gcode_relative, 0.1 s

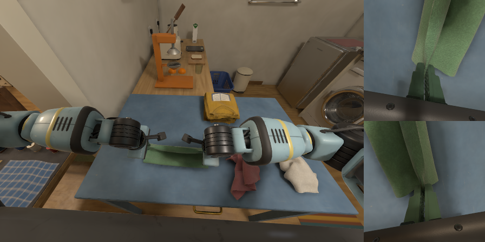R 434 -82 868, 36 -1 -93, 93 -5 36, 4. L 446 165 869, 36 0 -93, -93 4 -36, 4. Base. Head 3 48. Camera 182 4 1334, 67 3 -74, 5 -100 0

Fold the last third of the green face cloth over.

T1 G91 G1 X-6.5 Y0.3 Z-6.0 A-0.1 B-2.2 C0.0 S0.0
T2 G91 G1 X-6.3 Y0.2 Z-6.1 A-0.1 B-2.4 C0.0 S0.0
